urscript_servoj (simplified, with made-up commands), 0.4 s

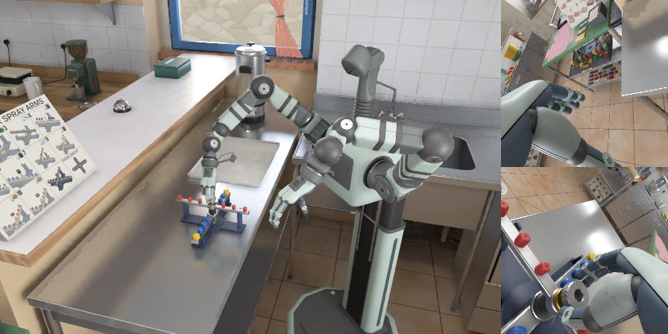R joints 138 20 -7 96 -29 -27 -60, 533 -226 129, -1 0 -100, 54 84 -1, 37, tips 13 15 104, 20 64 105, 5 64 105, -8 34 52. L joints 167 39 38 103 60 -24 -34, 494 267 354, 0 0 -100, -100 0 0, 81, tips 13 10 103, 18 -89 104, 3 -89 105, -11 -90 102. Torso joints 730. Base. Camera 975 1039 1005, -38 -79 -49, -90 43 0
right: servoj([2.4155, 0.3430, -0.1201, 1.6802, -0.5099, -0.4691, -1.0507])
right: rq_move(138)
right: set_thumb([0.013, 0.015, 0.104])
right: set_index([0.020, 0.064, 0.105])
right: set_middle([0.005, 0.064, 0.105])
right: set_ring([-0.008, 0.034, 0.052])
left: servoj([2.9087, 0.6774, 0.6656, 1.7918, 1.0432, -0.4184, -0.5858])
left: rq_move(0)
left: set_thumb([0.013, 0.010, 0.103])
left: set_index([0.018, -0.089, 0.104])
left: set_middle([0.003, -0.089, 0.105])
left: set_ring([-0.011, -0.090, 0.102])
set_torso([0.730])
set_base([0.000, 0.000, 0.0000])

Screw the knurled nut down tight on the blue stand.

right: servoj([2.2120, 0.3818, -0.0397, 1.3168, -0.7563, -0.9564, -1.3124])
right: rq_move(163)
right: set_thumb([0.012, 0.016, 0.105])
right: set_index([0.020, 0.057, 0.105])
right: set_middle([0.005, 0.058, 0.105])
right: set_ring([-0.008, 0.034, 0.056])
left: servoj([2.9132, 0.6797, 0.6657, 1.7961, 1.0456, -0.4184, -0.5851])
set_base([0.000, 0.000, -0.0002])
